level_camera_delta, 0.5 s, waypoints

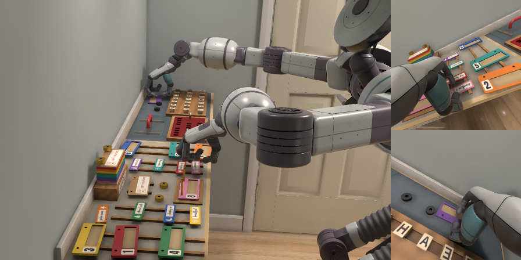R -144 666 2215, 2 99 -14, -100 1 -2, 12, tips 24 35 133, 26 81 135, 9 54 93. L 36 650 1444, -1 99 14, 100 0 2, 16, tips 24 -33 133, 26 -84 135, 8 -54 93. Base. Camera 681, 2 35 94, 100 -4 0

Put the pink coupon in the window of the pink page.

R500500500500500500501t500501500i500501500m500501500 L501522503500501500501t500500500i500500500m500500500
